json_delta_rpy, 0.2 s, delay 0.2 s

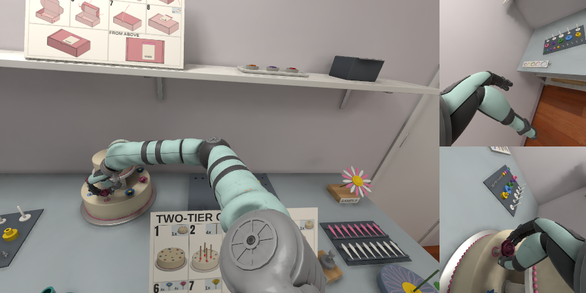R 614 -383 133, 9 -19 -98, 89 46 0, 30, tips 13 17 104, 19 59 105, 5 60 105. L 408 365 506, 0 0 -100, -100 0 0, 81, tips 13 10 103, 18 -89 104, 3 -90 105. Base. Head -66 27. Camera 76 -84 618, 32 -81 -48, -91 -41 8

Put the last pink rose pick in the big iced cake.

{"right": {"position": {"x": 0.3, "y": -0.8, "z": -9.1}, "grip": 0.33}}
